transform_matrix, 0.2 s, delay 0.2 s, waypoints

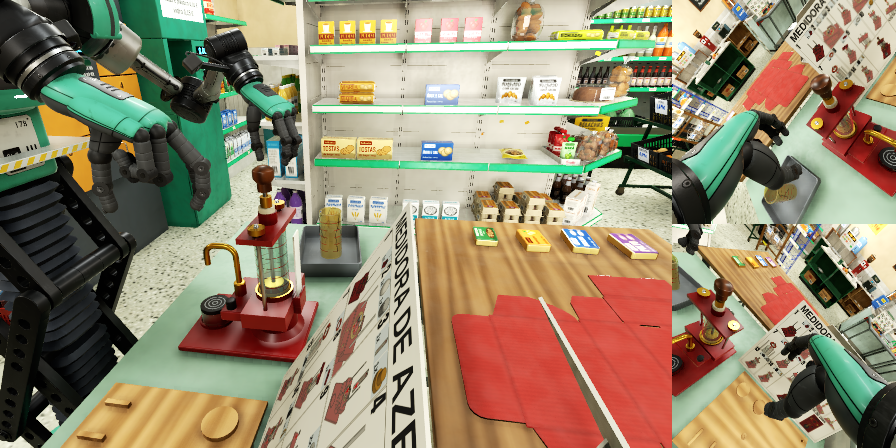R 421 -202 1108, 1 0 -100, 96 29 1, 80, tips 15 -1 124, 24 94 125, 7 94 125, -10 40 66, -22 39 60. L 449 131 1076, 2 0 -100, -93 37 -1, 45, tips 20 -18 124, 24 -82 125, 5 -73 125, -10 -40 60, -21 -39 55. Camera 691 -558 1255, -16 90 -41, 99 17 -1
right matrix: -0.291 0.957 0.007 0.421 0.957 0.291 -0.005 -0.202 -0.006 0.006 -1.000 1.108; gripper: 0.080; thumb: 0.015 -0.001 0.124; index: 0.024 0.094 0.125; middle: 0.007 0.094 0.125; ring: -0.010 0.040 0.066; little: -0.022 0.039 0.060
left matrix: -0.371 -0.928 0.015 0.449 -0.929 0.371 -0.001 0.131 -0.004 -0.015 -1.000 1.076; gripper: 0.045; thumb: 0.020 -0.018 0.124; index: 0.024 -0.082 0.125; middle: 0.005 -0.073 0.125; ring: -0.010 -0.040 0.060; little: -0.021 -0.039 0.055

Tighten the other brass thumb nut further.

right matrix: -0.268 0.963 -0.004 0.416 0.963 0.268 -0.001 -0.210 0.001 -0.004 -1.000 1.112; gripper: 0.079; thumb: 0.015 0.000 0.124; middle: 0.006 0.094 0.125; ring: -0.010 0.040 0.065; little: -0.021 0.039 0.060
left matrix: -0.271 -0.962 0.003 0.417 -0.962 0.271 0.003 0.201 -0.004 -0.003 -1.000 1.111; gripper: 0.082; thumb: 0.016 0.001 0.124; index: 0.023 -0.098 0.125; middle: 0.007 -0.094 0.125; ring: -0.010 -0.040 0.065; little: -0.021 -0.039 0.059
